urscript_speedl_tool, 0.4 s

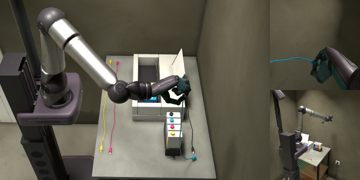R 179 808 724, 81 53 -27, 58 -61 54, 1, tips 18 35 105, 19 57 107, 6 46 62, -10 43 55, -22 42 51. Base. Camera 1448, 0 73 69, 100 0 0

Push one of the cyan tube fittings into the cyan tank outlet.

speedl(in_tool([0.006, -0.011, -0.020, 0.00, 0.00, 0.00]), a=5)
rq_move(255)
set_thumb([-0.003, -0.016, 0.011])
set_index([-0.006, 0.016, 0.014])
set_middle([0.000, 0.000, -0.003])
set_ring([0.001, 0.002, -0.003])
set_little([-0.001, 0.000, -0.003])
set_base([0.000, 0.000, 0.000])
